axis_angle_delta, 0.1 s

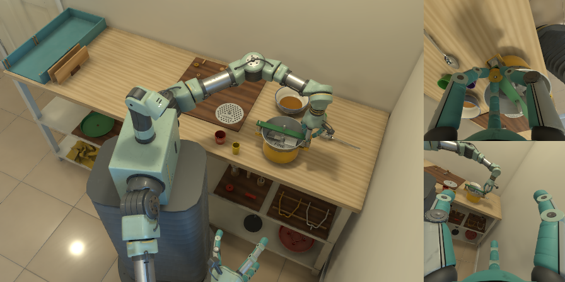R 380 -344 397, 37 92 -10, 93 -37 -4, 142, tips 0 -82 147, 71 41 147, -71 41 147. L 615 279 154, -1 0 -100, -36 -93 0, 21, tips 0 20 146, 13 -10 146, -16 -9 147. Base. Camera 358 -790 1421, -9 62 -78, 99 12 -2

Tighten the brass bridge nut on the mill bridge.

right position: 0.0 0.0 0.0
left position: 0.0 0.0 0.0; rotation: -0.06 0.07 -1.00 0.4; gripper: 2.4; thumb: 0.0 0.3 0.0; index: 0.3 0.0 0.0; middle: -0.2 -0.1 0.0
base: 0.0 0.0 0.0
